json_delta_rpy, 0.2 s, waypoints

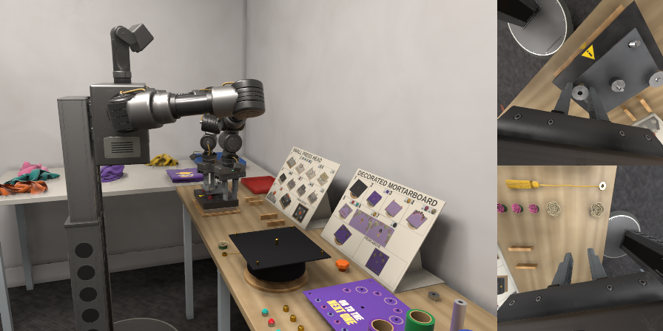R 417 -169 167, 0 0 -100, -95 -31 0, 29. L 387 126 119, 0 0 -100, 79 61 0, 28. Base. Camera 131 -1496 611, 25 94 -23, 97 -26 1

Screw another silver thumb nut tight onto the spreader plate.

{"right": {"position": {"x": -0.1, "y": 0.1, "z": 0.1}}, "left": {"position": {"x": -0.4, "y": -0.1, "z": -4.6}, "grip": 0.19}}
